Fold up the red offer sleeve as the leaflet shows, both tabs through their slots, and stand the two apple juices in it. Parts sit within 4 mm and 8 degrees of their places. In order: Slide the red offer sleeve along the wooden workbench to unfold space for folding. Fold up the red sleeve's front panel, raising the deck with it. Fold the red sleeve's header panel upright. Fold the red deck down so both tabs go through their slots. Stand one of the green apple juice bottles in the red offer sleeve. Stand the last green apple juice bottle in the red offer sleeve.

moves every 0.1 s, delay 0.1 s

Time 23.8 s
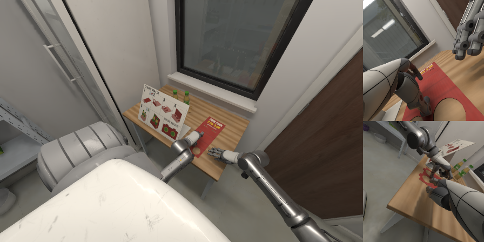C548 R562689332500600500427500568039t530604601i529655605m505665610r481657605e596622233 L527693376534587537442550436032t514482625i516414626m507453580r490457571e443647272 E545548

L479502468t498509501
L482502473
L486501479t498509501
L492493487t498509500
L495485493
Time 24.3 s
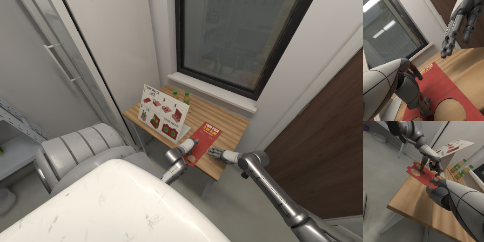C548 R562689332500600500427500568039t530604601i529655605m505665610r481657605e596622233 L518693363534587537441550436034t514484626i516414626m507453580r490457571e435644261 E545548

L492480490t499502500
L484482481t501495500
L475488472t501494500
R498499499 L470494467
R493499505 L470497467
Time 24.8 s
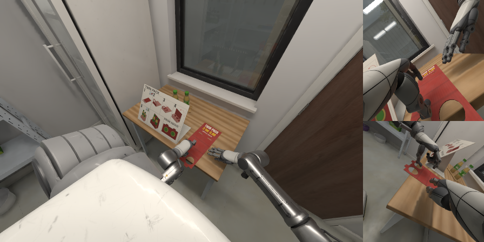C548 R562689332500600500427500568039t530604601i529655605m505665610r481657605e596622233 L510685354534587537442550436036t513485626i516414626m507453580r490457571e425639250 E545548

R487499511 L473498469
R484499514 L477499475
R484499513 L482499481
R491499507 L490499489
hold
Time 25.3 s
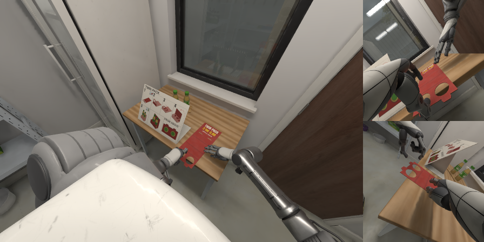C548 R555689338500600499427500568039t530604601i529655605m505665610r481657605e591622239 L498684341534587537442550436035t514485626i516414626m507453580r490457571e417631239 E545548

R500499499 L501499498
hold
hold
hold
L499500499
hold
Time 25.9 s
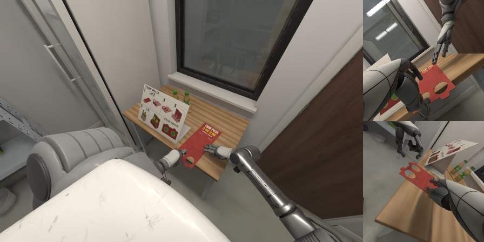C548 R555689338500600500427500568039t530604601i529655605m505665610r481657605e591622239 L498684341534587537442550436035t514485626i516414626m507453580r490457571e417631239 E545548

hold
hold
R501511506 L501510501
R501522513501499500500 L503522504
R499525513 L505527506
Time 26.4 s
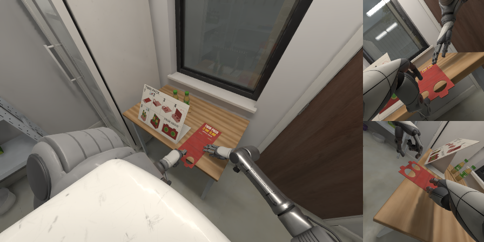C548 R555694341500600500426500568039t530604601i529655605m505665610r481657605e588621243 L499689342534587537442550436035t514485626i516414626m507453580r490457571e419633241 E545548

R497521507 L505525507
R497517502 L506521507
R498513499 L507516507
R499510499 L509508509
R500509499m500499502 L510502511
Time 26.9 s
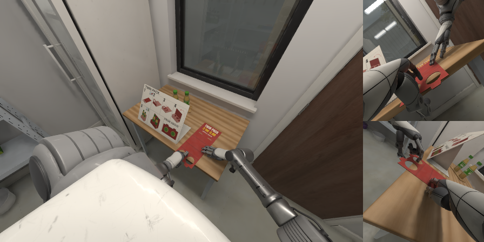C548 R554703343499600501426499567040t530604601i529655605m505667607r481657605e582622247 L502699347534586537442550436035t514485626i516414626m507453580r490457571e425637246 E545548

R501507499499500499500m500499502 L511499511
L510496510500499500500
Rt500501500m499496506 L507489508
Rm499495507r500499502 L504482505
Rt500500501m499495506 L502476503499500501500
